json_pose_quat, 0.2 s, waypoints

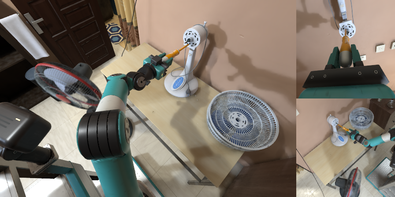R 717 229 1132, 99 7 -14, -6 100 7, 31. Camera 359 -86 1589, 31 41 -86, 74 -67 -6
{"arm": {"position": [0.717, 0.229, 1.132], "rotation": [0.653, -0.002, 0.756, 0.045], "gripper": 0.031}}

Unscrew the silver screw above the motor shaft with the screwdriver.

{"arm": {"position": [0.717, 0.215, 1.140], "rotation": [0.628, 0.164, 0.737, 0.188], "gripper": 0.021}}
